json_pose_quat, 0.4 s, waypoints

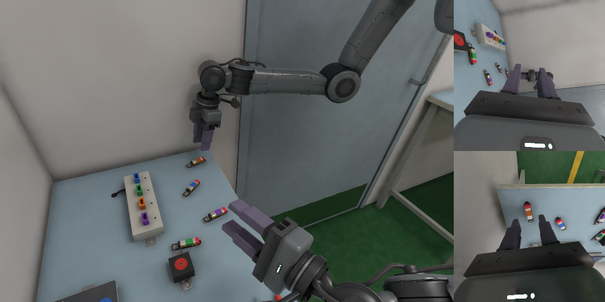R 544 -381 78, 19 3 -98, -13 99 0, 38. L 625 -10 187, 32 -95 1, -30 -10 95, 36. Base. Camera 767 232 547, -36 -71 -61, -90 44 2
{"right": {"position": [0.544, -0.381, 0.078], "rotation": [0.099, -0.063, 0.993, 0.008], "gripper": 0.038}, "left": {"position": [0.625, -0.010, 0.187], "rotation": [0.672, 0.705, 0.003, 0.227], "gripper": 0.036}, "base": [0.000, 0.000, 0.000]}

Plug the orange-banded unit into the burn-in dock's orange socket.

{"right": {"position": [0.544, -0.381, 0.064]}, "left": {"position": [0.625, -0.010, 0.172]}}
